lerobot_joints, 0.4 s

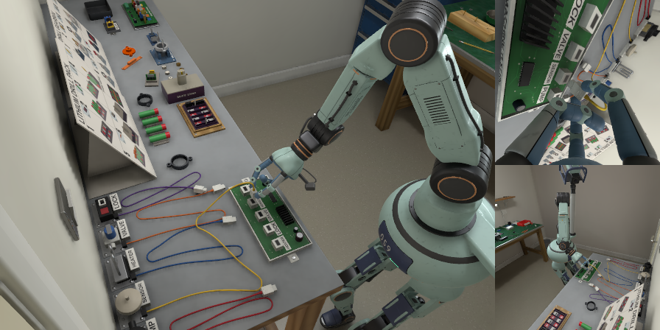R joints 47 22 137 -68 -48 25, 391 -221 70, 76 10 -65, 65 2 76, 26, tips 0 29 103, 16 6 149, -16 6 149. Torso joints 261. Base. Camera 672 410 901, -25 -64 -73, -94 33 3
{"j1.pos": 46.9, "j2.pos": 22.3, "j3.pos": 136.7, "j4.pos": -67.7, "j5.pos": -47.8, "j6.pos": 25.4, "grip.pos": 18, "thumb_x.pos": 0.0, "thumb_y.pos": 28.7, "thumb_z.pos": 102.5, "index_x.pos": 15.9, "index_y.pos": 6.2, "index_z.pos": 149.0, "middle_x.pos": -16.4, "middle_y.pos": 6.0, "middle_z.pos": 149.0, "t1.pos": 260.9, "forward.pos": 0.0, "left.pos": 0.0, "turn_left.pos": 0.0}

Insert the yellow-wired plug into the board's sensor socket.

{"j1.pos": 46.8, "j2.pos": 24.4, "j3.pos": 136.0, "j4.pos": -66.7, "j5.pos": -48.6, "j6.pos": 24.2, "grip.pos": 8, "thumb_x.pos": 0.0, "thumb_y.pos": 28.7, "thumb_z.pos": 102.6, "index_x.pos": 5.2, "index_y.pos": 4.6, "index_z.pos": 144.8, "middle_x.pos": -5.4, "middle_y.pos": 5.0, "middle_z.pos": 145.3, "t1.pos": 260.9, "forward.pos": 0.0, "left.pos": 0.0, "turn_left.pos": 0.0}
